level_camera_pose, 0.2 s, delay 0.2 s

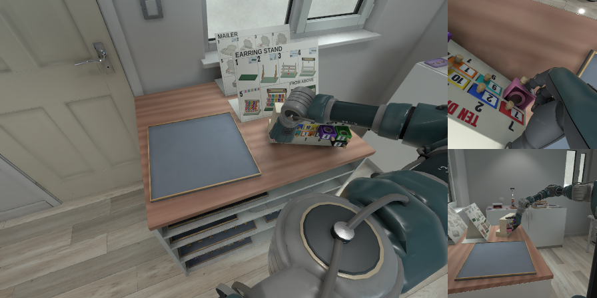R 216 486 553, 6 46 89, -4 89 -46, 71, tips 14 -13 123, 15 103 124, 7 44 73, -10 40 65, -21 39 59. Base. Head -50 48. Camera 1419, 0 74 67, 100 0 0
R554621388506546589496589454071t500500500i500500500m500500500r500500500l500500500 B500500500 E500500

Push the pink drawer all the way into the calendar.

R554622389506542591497591458057t501507502i501496502
